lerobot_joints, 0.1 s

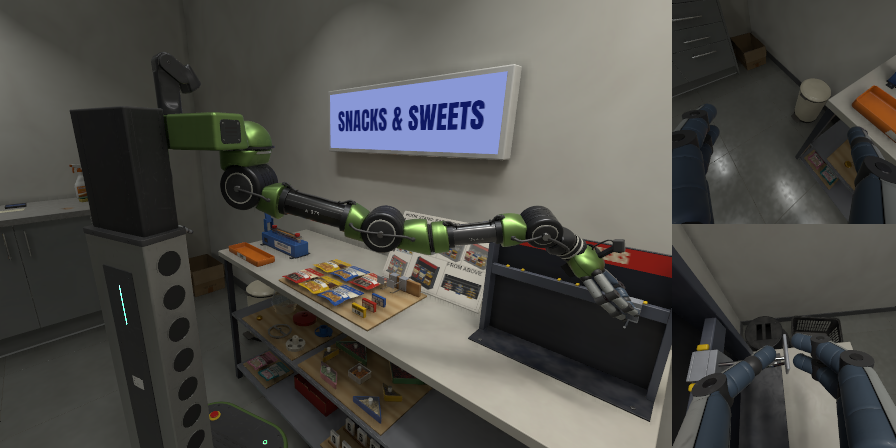R joints 78 69 32 14 -46 101, 224 -1090 236, -32 -67 -67, -92 38 6, 16, tips 0 -17 145, 12 16 147, -12 16 146. L joints 75 -9 142 71 -108 64, 340 498 161, 71 41 -57, 50 -87 0, 126, tips 0 75 145, 12 -74 147, -12 -74 147. Torso joints 517. Base. Camera -598 -844 591, 85 45 -26, 47 -88 -1
{"right_j1.pos": 77.7, "right_j2.pos": 69.4, "right_j3.pos": 31.7, "right_j4.pos": 14.1, "right_j5.pos": -46.2, "right_j6.pos": 100.7, "right_grip.pos": 13, "right_thumb_x.pos": 0.0, "right_thumb_y.pos": -16.9, "right_thumb_z.pos": 145.3, "right_index_x.pos": 11.5, "right_index_y.pos": 15.9, "right_index_z.pos": 146.5, "right_middle_x.pos": -11.5, "right_middle_y.pos": 16.1, "right_middle_z.pos": 146.2, "left_j1.pos": 75.3, "left_j2.pos": -8.6, "left_j3.pos": 141.7, "left_j4.pos": 70.9, "left_j5.pos": -108.2, "left_j6.pos": 64.1, "left_grip.pos": 100, "left_thumb_x.pos": 0.0, "left_thumb_y.pos": 75.2, "left_thumb_z.pos": 145.4, "left_index_x.pos": 11.5, "left_index_y.pos": -74.1, "left_index_z.pos": 146.5, "left_middle_x.pos": -11.5, "left_middle_y.pos": -74.1, "left_middle_z.pos": 146.5, "t1.pos": 516.8, "forward.pos": 0.0, "left.pos": 0.0, "turn_left.pos": 0.0}

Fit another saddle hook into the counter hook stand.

{"right_j1.pos": 77.2, "right_j2.pos": 66.7, "right_j3.pos": 39.1, "right_j4.pos": 12.5, "right_j5.pos": -50.6, "right_j6.pos": 102.8, "right_grip.pos": 19, "right_thumb_x.pos": 0.0, "right_thumb_y.pos": -22.9, "right_thumb_z.pos": 145.3, "right_index_x.pos": 11.5, "right_index_y.pos": 21.9, "right_index_z.pos": 146.5, "right_middle_x.pos": -11.5, "right_middle_y.pos": 22.1, "right_middle_z.pos": 146.2, "left_j1.pos": 75.3, "left_j2.pos": -8.6, "left_j3.pos": 141.6, "left_j4.pos": 70.9, "left_j5.pos": -108.2, "left_j6.pos": 64.1, "left_grip.pos": 100, "left_thumb_x.pos": 0.0, "left_thumb_y.pos": 75.2, "left_thumb_z.pos": 145.4, "left_index_x.pos": 11.5, "left_index_y.pos": -74.1, "left_index_z.pos": 146.5, "left_middle_x.pos": -11.5, "left_middle_y.pos": -74.1, "left_middle_z.pos": 146.5, "t1.pos": 516.7, "forward.pos": 0.1, "left.pos": 0.1, "turn_left.pos": 0.0}
